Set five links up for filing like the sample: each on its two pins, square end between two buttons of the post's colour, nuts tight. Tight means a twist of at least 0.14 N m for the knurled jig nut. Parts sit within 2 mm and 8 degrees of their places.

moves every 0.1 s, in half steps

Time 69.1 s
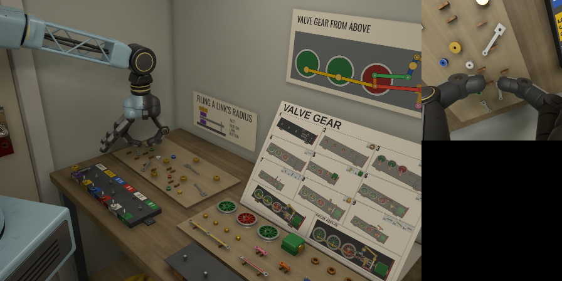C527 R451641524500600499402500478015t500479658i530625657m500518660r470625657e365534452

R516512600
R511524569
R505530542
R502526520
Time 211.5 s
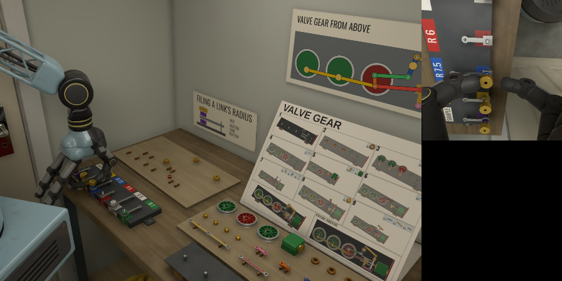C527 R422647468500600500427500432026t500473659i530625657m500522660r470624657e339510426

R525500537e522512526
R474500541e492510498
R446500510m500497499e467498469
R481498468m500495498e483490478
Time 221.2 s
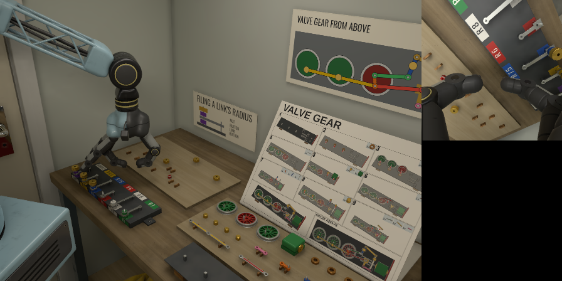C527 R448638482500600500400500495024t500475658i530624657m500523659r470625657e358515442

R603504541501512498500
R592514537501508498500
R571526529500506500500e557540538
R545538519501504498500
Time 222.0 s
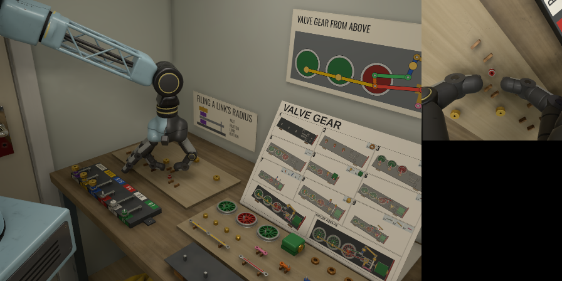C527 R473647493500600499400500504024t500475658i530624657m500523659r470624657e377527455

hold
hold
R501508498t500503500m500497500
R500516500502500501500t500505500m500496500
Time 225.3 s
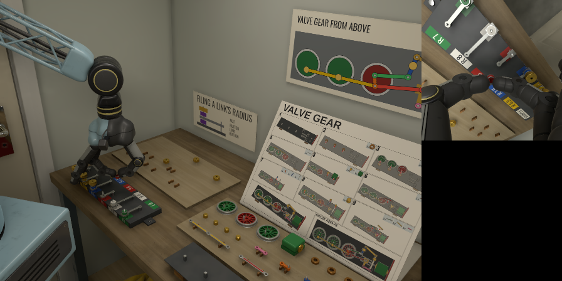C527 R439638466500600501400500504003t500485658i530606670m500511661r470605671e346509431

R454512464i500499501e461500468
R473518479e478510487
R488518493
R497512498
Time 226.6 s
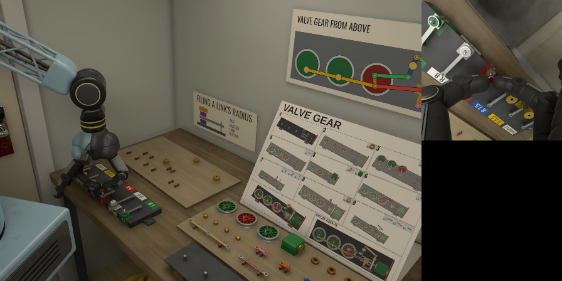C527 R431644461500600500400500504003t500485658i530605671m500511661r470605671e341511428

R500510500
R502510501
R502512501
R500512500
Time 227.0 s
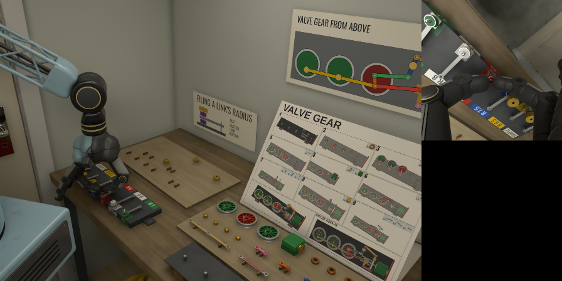C527 R431646461500600500400500504003t500484658i530605671m500511660r470605671e341513429

R500500500
hold
hold
hold
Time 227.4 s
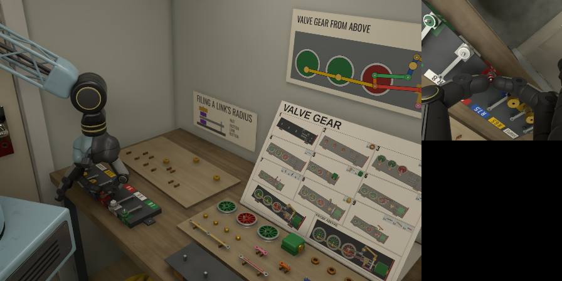C527 R431646461500600500400500504003t500485658i530605671m500511661r470605671e341512429

hold
hold
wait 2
R499504497
R499506497
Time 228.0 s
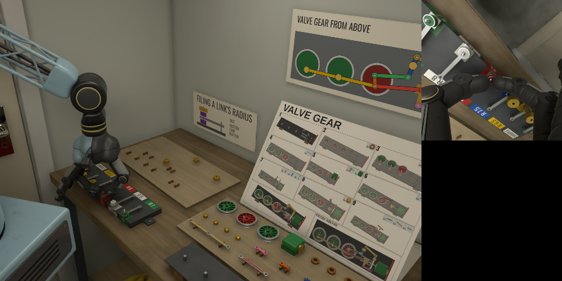C527 R431647461500600500400500504003t500485658i530605671m500511661r470605671e341513429

R500506500
hold
hold
hold
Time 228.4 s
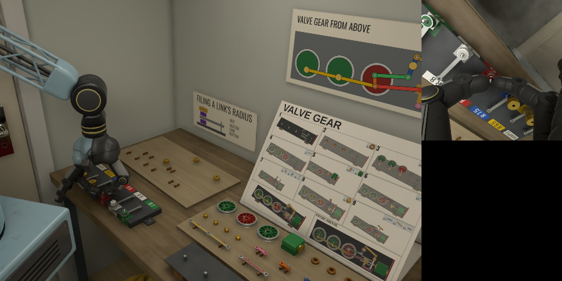C527 R431647461500600500400500504003t500485658i530605671m500511661r470605671e341513429

hold
Rt500503499m500494497
hold
hold
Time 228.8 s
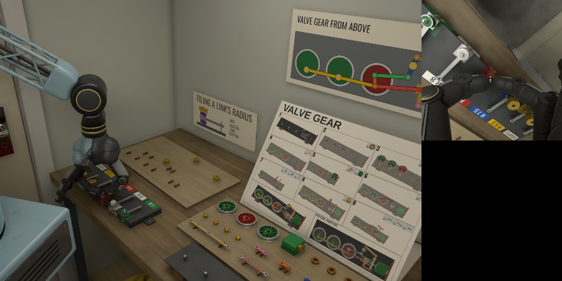C527 R431647461500600500400500504003t500484659i530605671m500511661r470605671e341513429

hold
Rt500502499m500497498
Rt500501500m500499500
Rt500499500m500501500
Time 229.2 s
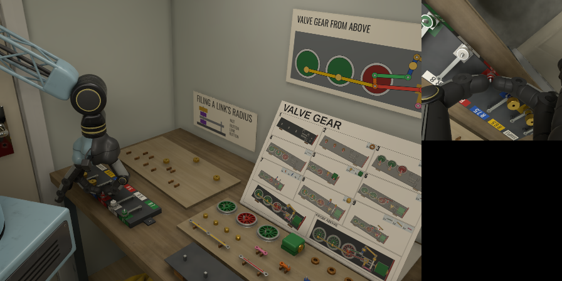C527 R431647461500600500400500504003t500484659i530605671m500511661r470605671e341513429

hold
Rt500498500m500502500
Rt500496500i500508495m500505500r500508495
Rt500493499i500514491m500508499r500514491
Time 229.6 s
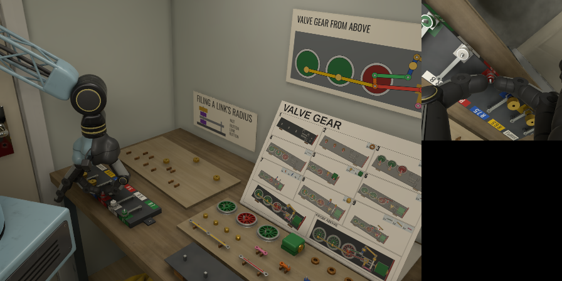C527 R431647461500600500400500504009t500482659i530609669m500514661r470609669e341513429

Rt500491499i500514490m500510499r500515489
Rt500492500i500511491m500509500r500511491
Rt500496500i500507494m500505500
Rr500503497
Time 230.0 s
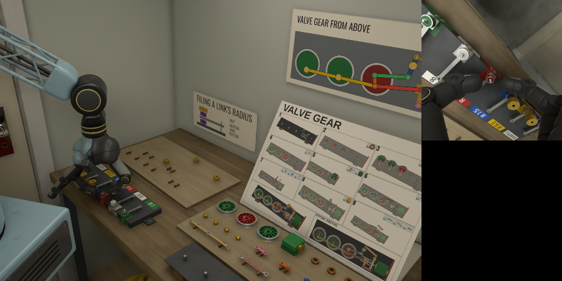C527 R431647461500600500400500504026t500474658i530623659m500524660r470618663e341513429

Ri500503498r500506495
hold
Rr500508493
Rr500503497
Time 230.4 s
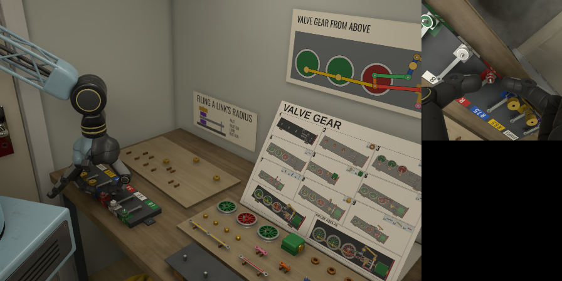C527 R431647461500600500400500504026t500474658i530623658m500524660r470624657e341513429

Ri500502498
R504494505
R511480513500498500500
R523464532500492500500
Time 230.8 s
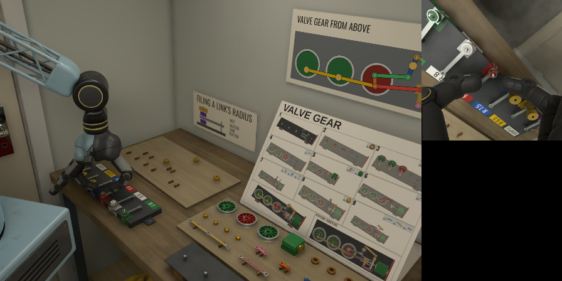C527 R433645463500600500400500503026t500474658i530623659m500524660r470624657e342512429

R541454556500486500500
R556454579500482500500e544498532
R565470591500480500500e555512546
R567484596500478500500e564522553
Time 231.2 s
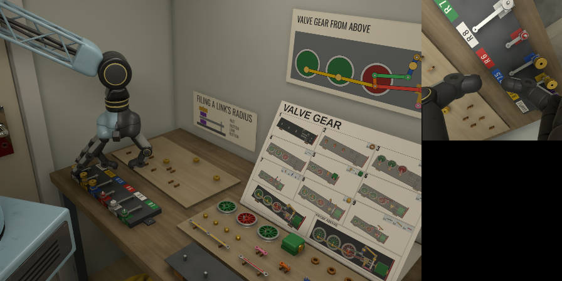C527 R443637478500600500400500491026t500474658i530623659m500524660r470624657e351511436

R568494597500478500500e567526555
R569500596503478499500e571530553
R568502597503476499500e573532549
R566508594503478499500e572536547
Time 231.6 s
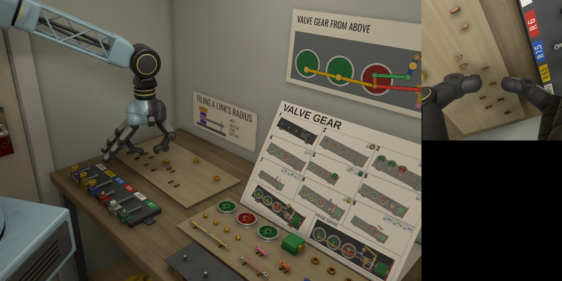C527 R459636501500600499404500472026t500474658i530623659m500524660r470624657e366518448

R559522585503480499500e569542545
R547538567502484501500
R530548543502490501500
R516546523503496499500
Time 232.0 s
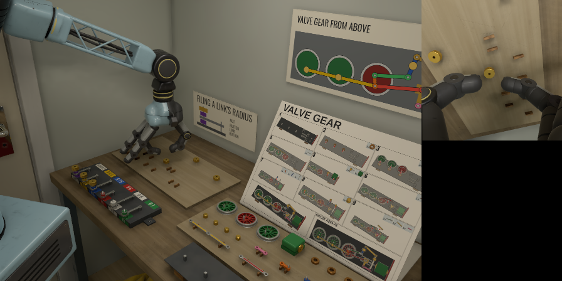C527 R468643513500600499407499463026t500474658i530623659m500524660r470624657e380527456

R504534509
R501520503
hold
hold
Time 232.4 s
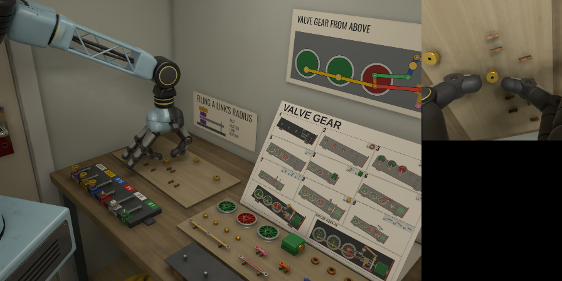C527 R469648515500600500407500462026t500474658i530623659m500524660r470624657e381531457

hold
R498508499502498501500
R497516501
R499520502
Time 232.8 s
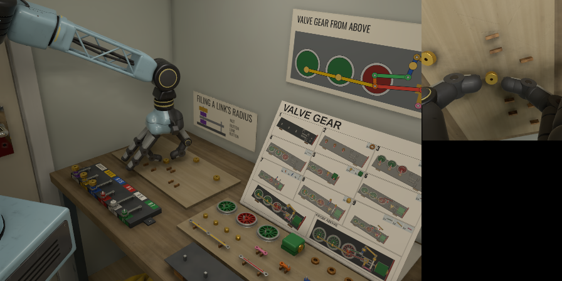C527 R468650515500600501408500461026t500474658i530623659m500524660r470624657e381531457

R499520502
R500516500
R500508500
R500502500
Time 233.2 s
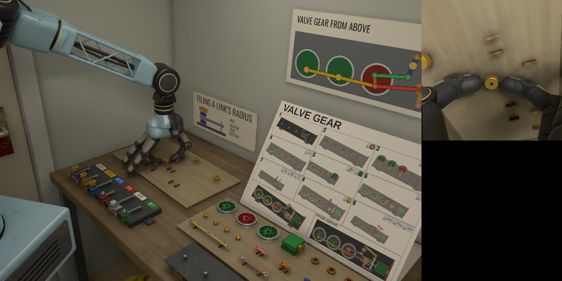C527 R468653515500600501408500461026t500474658i530623659m500524660r470624657e381533458

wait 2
Rt500504500i500502498m500496500
Rt500505500m500495500
Rt500505500m500495500
Rt500504500m500495500
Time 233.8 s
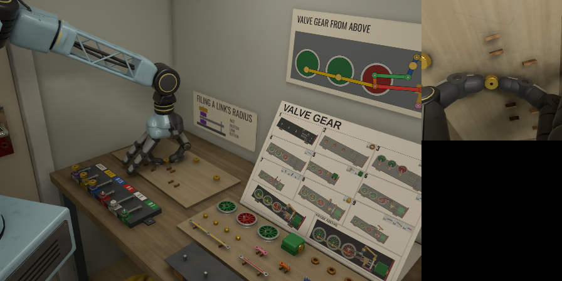C527 R468653515500600501408500461018t500478658i530622659m500519660r470624657e381533458

Rt500503500m500495500
Rt500499499i500502498m500498499
Rt500500498i500499501m500497497r500494505
Ri500496503r500493506
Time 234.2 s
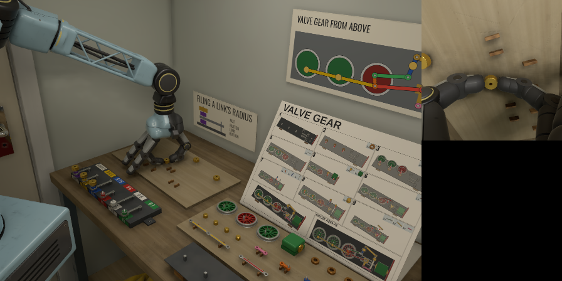C527 R468653515500600501408500461016t500478658i530621661m500517659r470622659e381533458

R495490493500496500500t500503499i500495504m500496499r500492506
R488472481500488500500i500495504r500492506
R474454462500476500500i500494505r500492506
R458442436500460500500r500492505
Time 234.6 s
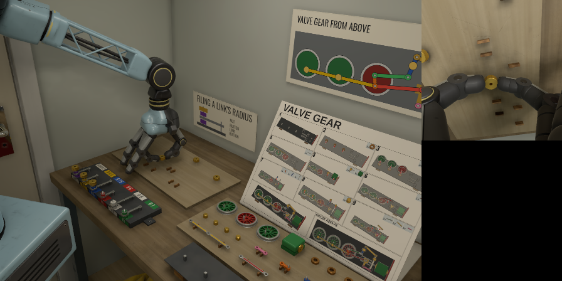C527 R464647509500600501414500450015t500479658i530614666m500517660r470612667e378527455

R446444418498446499500i500498502m500496498r500493505
R437456406498440499500e437426445
R433476401498436499500
R431490400497434501500
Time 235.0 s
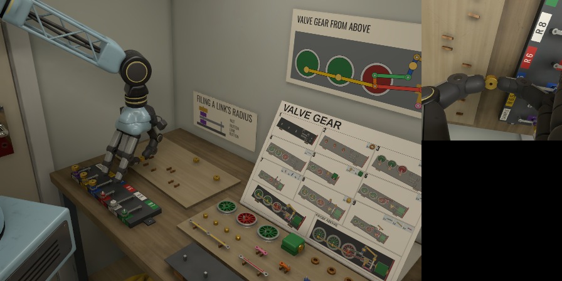C527 R451639489500600501444501417015t500479658i530611668m500517660r470607671e365510444

R433498401497436501500
R434500402497436501500
R436502407498438499500e469444445
R443504416498446499500e474452450
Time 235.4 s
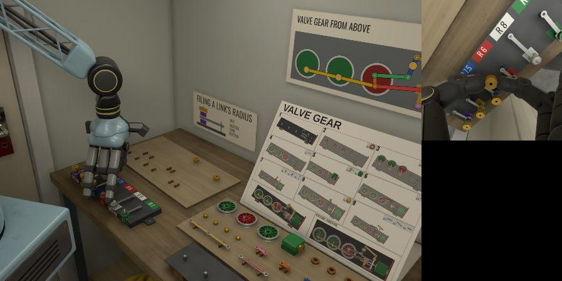C527 R437639469501600501488501401015t500479658i530611668m500517660r470606671e359496432

R457510435497458501500e482470467
R473516459497474501500
R487518479497486501500
R493514492
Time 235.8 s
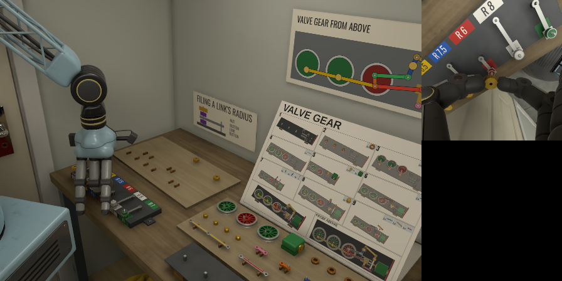C527 R432642461500600500506500400015t500479658i530611668m500517660r470606671e356492427

R499508497
hold
hold
hold
R500502500
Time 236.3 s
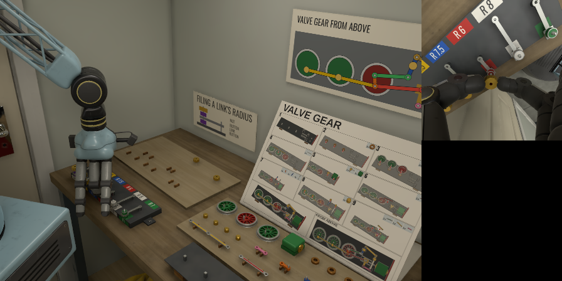C527 R432643461500600500505500400015t500479658i530611668m500517660r470606671e356492428

R498508499
R499510497
R499510497
R500510500
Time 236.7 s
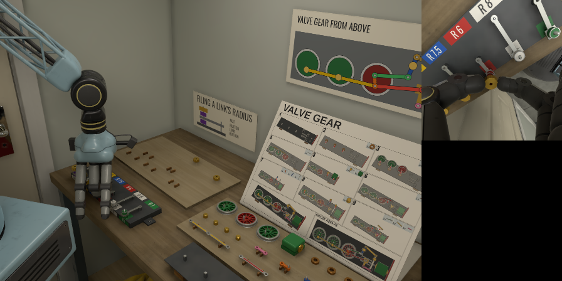C527 R431645460500600500505500400015t500479658i530611668m500517660r470606671e356493428

R500512500
R500510500500514500500
R500504500500542500500
R500498500500492500500
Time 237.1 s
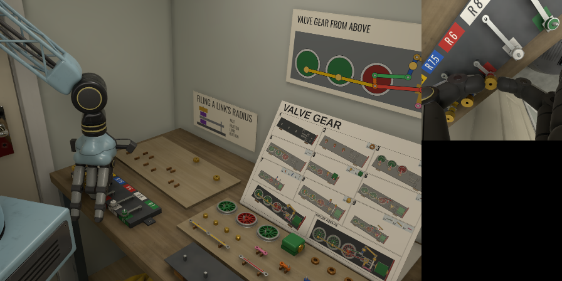C527 R431646461500600500491500400015t500478658i530611668m500517660r470606671e356495430

hold
hold
hold
hold
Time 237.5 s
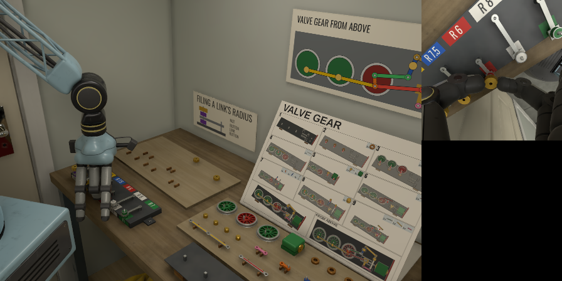C527 R431646461500600499505499400015t500479658i530611668m500517660r470606671e357494429

hold
R500498500500530500500e488510500
R500498500500554500500
R500500500500540500500
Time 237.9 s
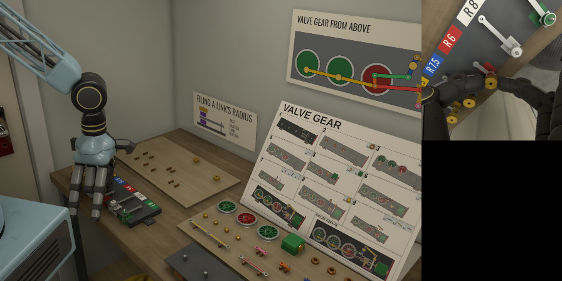C527 R431646461500600500481500402015t500478658i530611668m500517660r470606671e355496429

R500500500500514500500
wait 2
Rt500502499
Rt500501500i500501500m500499500
Rt500499500m500501500
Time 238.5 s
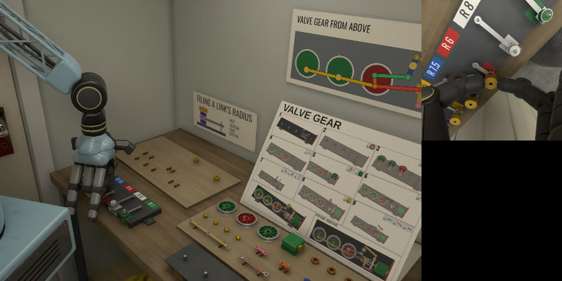C527 R431646461500600499479499402015t500478658i530611668m500517660r470606671e355496429

hold
Rt500499500i500500501m500501500
Rt500498500m500501500
Rt500496500i500499501m500503500
